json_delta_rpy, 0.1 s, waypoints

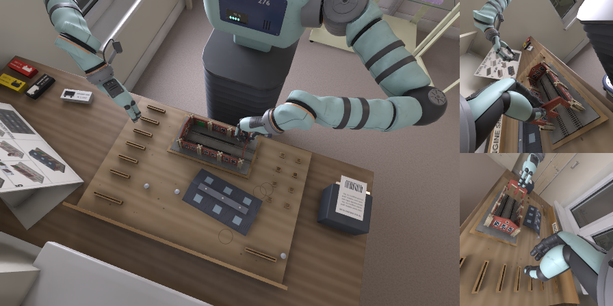R 469 -226 158, 0 0 -100, 50 87 0, 21, tips 12 23 104, 18 56 106, 4 56 105. L 421 101 132, 8 -1 -100, -14 99 -2, 0, tips 13 -31 105, 18 -42 105, 3 -44 105. Base. Camera 747 132 758, -39 -9 -92, -33 94 4

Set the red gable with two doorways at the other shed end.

{"right": {"position": {"x": 0.1, "y": -0.1, "z": -0.1}, "rotation": {"roll": -0.1, "pitch": 0.1, "yaw": 0.4}, "grip": 0.27, "thumb": {"thumb_x": 0.0, "thumb_y": -0.7, "thumb_z": 0.0}, "index": {"index_x": 0.0, "index_y": -0.2, "index_z": 0.0}, "middle": {"middle_x": 0.0, "middle_y": -0.3, "middle_z": 0.0}}, "left": {"position": {"x": 0.7, "y": -0.4, "z": -4.4}, "rotation": {"roll": -0.2, "pitch": 1.1, "yaw": -0.5}, "thumb": {"thumb_x": 3.2, "thumb_y": -13.4, "thumb_z": -4.8}, "index": {"index_x": -0.7, "index_y": 6.1, "index_z": -2.5}, "middle": {"middle_x": 0.2, "middle_y": 2.6, "middle_z": -1.4}}, "base": {"forward": 0.6, "left": 0.0, "turn_left": 0.0}}
